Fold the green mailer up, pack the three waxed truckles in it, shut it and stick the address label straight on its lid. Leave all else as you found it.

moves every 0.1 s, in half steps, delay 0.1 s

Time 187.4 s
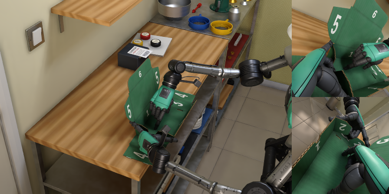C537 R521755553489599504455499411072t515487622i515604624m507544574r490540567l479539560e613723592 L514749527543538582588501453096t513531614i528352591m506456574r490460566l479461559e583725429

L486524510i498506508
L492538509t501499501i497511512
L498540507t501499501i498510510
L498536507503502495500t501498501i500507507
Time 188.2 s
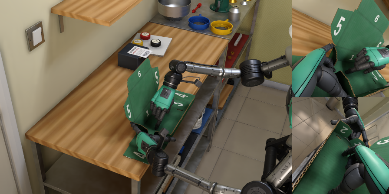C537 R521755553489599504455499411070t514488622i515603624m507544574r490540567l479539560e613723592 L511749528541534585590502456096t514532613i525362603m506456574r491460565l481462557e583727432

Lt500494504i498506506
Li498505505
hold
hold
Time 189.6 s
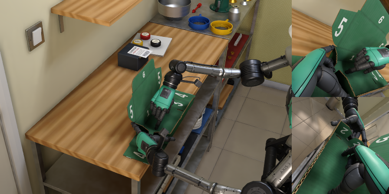C537 R521755553489599504455499411070t514488622i515602625m507544574r490540567l479539560e613723592 L512749528541534585590503456096t514529615i523364605m506456574r491460565l481462557e583727432

Lt500494503
Lt500492505
Lt500490505
Lt499490504
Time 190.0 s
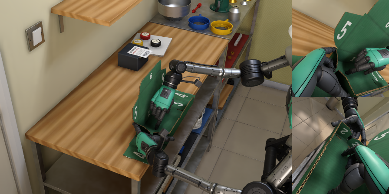C537 R521755553489599504455499411070t514488622i515602625m507544574r490540567l479539560e613723592 L511749528540533586590503457095t515524618i523371611m506456574r491460565l481462557e583727432

Lt498499500
hold
hold
Lt504507497i500508505
Lt506508496
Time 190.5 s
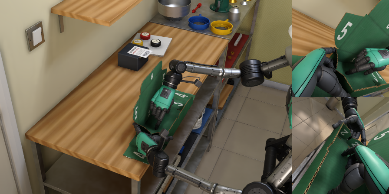C537 R521755553489599504455499411070t514488622i515602625m507544574r490540567l479539560e613723592 L511749528539533586591503458093t514522619i523371612m506456574r491460565l481462557e584727432

Lt509509495
Lt508506495
hold
Lt503499500
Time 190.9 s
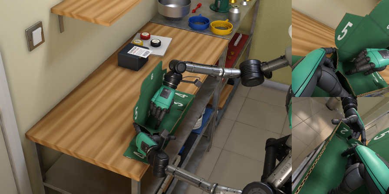C537 R521755553489599504455499411070t514488622i516602625m507544574r490540567l479539560e613723592 L511749528539533586591503458096t522533612i523372612m506456574r491460565l481462557e584727432

hold
Ri503489503
R499524502
R501508504501498496500
R502484506501496496500
R507448510t501501501e494480523 Li500510506
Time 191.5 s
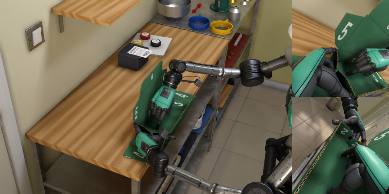C537 R522754553490599504456499410065t518491622i517597626m507544574r490540567l479539560e613723592 L511749528539532586591503458096t523533612i523373613m506456574r491460565l481462557e584728432

R515418515t497497501i499503499e496474530
R520426527496506499500i498511497e509488533
R525448543492518500500i497512497
R531470566488530501500i498509498
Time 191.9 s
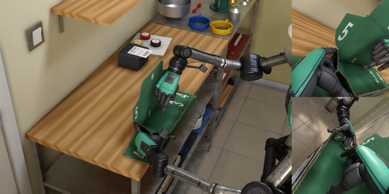C537 R526739558490599503453498412069t516488623i517600626m507544574r490540567l479539560e614720598 L511749528539532586590503457096t523534612i523374614m506456574r491460565l481462557e584727432

R537480587484540502500
R545484599480548504500
R546484601480548504500
R536486590484542502500
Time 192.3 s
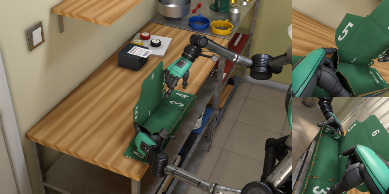C537 R536733576486599494429486431071t516488623i515604624m507544574r490540567l479539560e628725608 L510749528539533586590503457096t523534612i523374614m506456574r491460565l481462557e584727432

R519490576488534501500
R489496563492522500500
R460500555496512499500
R441502550
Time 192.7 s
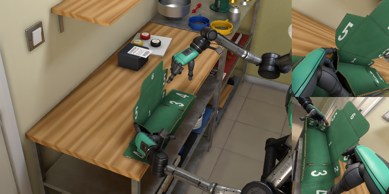C537 R539730591482598489416479450071t516488623i515604624m507544574r490540567l479539560e640727613 L511749528539533586590503457096t523533612i523374614m506456574r491460565l481462557e584727432

R437506547
R458514551503504495500
R485526558505506490500i497504498
R504538563509508487500
